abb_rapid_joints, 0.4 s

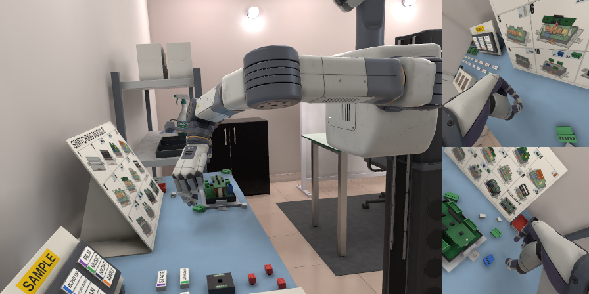R joints 112 72 -124 119 64 -46 43, 516 -298 99, 0 0 -100, 97 25 0, 28, tips 15 17 124, 15 77 126, 6 43 74, -10 40 66, -21 39 59. L joints 95 15 -105 89 76 -96 129, 555 56 78, -14 -11 -98, -55 -82 17, 1, tips 15 -36 124, 16 -59 126, 7 -44 66, -10 -40 58, -21 -40 53. Torso joints 637. Base. Camera 560 860 351, -11 -98 -18, -99 12 -6
T_ROB_R: MoveAbsJ [112.1,72.2,-123.6,119.3,64.1,-45.9,43.4], vmax, fine, tool0;
T_ROB_R: g_MoveTo 27.7;
T_ROB_R: Set_thumb [14.8,17.2,124.4];
T_ROB_R: Set_index [14.8,76.6,125.5];
T_ROB_R: Set_middle [6.3,43.2,74.2];
T_ROB_R: Set_ring [-9.9,39.9,65.9];
T_ROB_R: Set_little [-21.2,39.4,59.3];
T_ROB_L: MoveAbsJ [95.1,15.0,-104.9,89.5,75.9,-96.0,129.2], vmax, fine, tool0;
T_ROB_L: g_MoveTo 0.6;
T_ROB_L: Set_thumb [15.0,-36.0,124.0];
T_ROB_L: Set_index [16.1,-59.1,125.6];
T_ROB_L: Set_middle [6.7,-44.2,65.5];
T_ROB_L: Set_ring [-9.6,-40.2,58.2];
T_ROB_L: Set_little [-21.2,-39.8,52.8];
Set_torso [636.6];
Set_base [0.0,0.0,0.0];

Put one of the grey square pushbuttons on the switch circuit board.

T_ROB_R: MoveAbsJ [112.1,72.2,-123.6,119.3,64.1,-45.9,43.5], vmax, fine, tool0;
T_ROB_R: g_MoveTo 28.0;
T_ROB_R: Set_thumb [14.9,17.3,124.4];
T_ROB_R: Set_index [14.8,76.3,125.5];
T_ROB_R: Set_middle [6.3,43.3,74.4];
T_ROB_R: Set_ring [-9.9,39.9,66.1];
T_ROB_R: Set_little [-20.9,39.4,59.3];
T_ROB_L: MoveAbsJ [94.3,25.2,-100.5,110.3,62.1,-80.4,135.9], vmax, fine, tool0;
T_ROB_L: g_MoveTo 0.0;
T_ROB_L: Set_thumb [17.0,-53.1,118.0];
T_ROB_L: Set_index [18.7,-41.9,119.5];
T_ROB_L: Set_middle [6.7,-45.3,62.6];
T_ROB_L: Set_ring [-10.6,-41.7,56.3];
T_ROB_L: Set_little [-21.4,-41.4,51.1];
